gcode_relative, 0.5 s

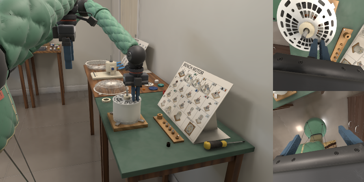R 454 -184 368, 0 0 -100, 0 -100 0, 110. L 729 -5 139, 0 0 -100, 100 4 0, 8. Camera 511 -948 540, 21 91 -35, 98 -22 3

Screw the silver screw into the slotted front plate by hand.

T1 G91 G1 X0.1 Y-0.3 Z-0.1
T2 G91 G1 X0.4 Y-0.2 Z-0.5 A0.3 B0.0 C-52.1 S0.0
